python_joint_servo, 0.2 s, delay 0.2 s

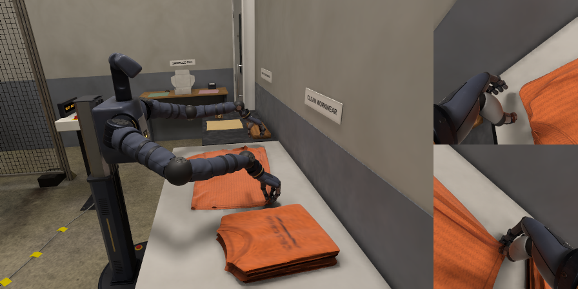R joints 72 43 -85 81 -130 53 -131, 671 -245 853, 0 0 -100, 100 1 0, 1, tips 15 34 125, 22 50 126, 5 51 126, -12 47 122, -28 49 109. L joints 66 40 -52 55 57 -60 8, 730 386 917, 0 0 -100, -100 0 0, 60, tips 15 -9 124, 21 -84 125, 4 -85 125, -12 -84 121, -27 -87 109. Torso joints 679. Base. Camera 415 -1249 1499, 3 93 -36, 100 -6 -5
right.servo_j([1.253, 0.746, -1.480, 1.407, -2.265, 0.928, -2.281])
right.gripper.move(0.001)
right.move_thumb(0.015, 0.034, 0.125)
right.move_index(0.022, 0.050, 0.126)
right.move_middle(0.005, 0.051, 0.126)
right.move_ring(-0.012, 0.047, 0.122)
right.move_little(-0.028, 0.049, 0.109)
left.servo_j([1.159, 0.690, -0.906, 0.955, 0.998, -1.052, 0.145])
left.gripper.move(0.060)
left.move_thumb(0.015, -0.009, 0.124)
left.move_index(0.021, -0.084, 0.125)
left.move_middle(0.004, -0.085, 0.125)
left.move_ring(-0.012, -0.084, 0.121)
left.move_little(-0.027, -0.087, 0.109)
torso.move(0.679)
base.move(0.000, 0.000, 0.000)

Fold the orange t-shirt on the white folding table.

right.servo_j([1.253, 0.745, -1.480, 1.406, -2.264, 0.928, -2.283])
right.gripper.move(0.000)
right.move_thumb(0.018, 0.068, 0.110)
right.move_index(0.019, 0.033, 0.117)
right.move_middle(0.005, 0.040, 0.121)
right.move_ring(-0.012, 0.048, 0.122)
right.move_little(-0.028, 0.050, 0.109)
left.servo_j([1.105, 0.665, -0.918, 0.974, 0.954, -1.006, 0.201])
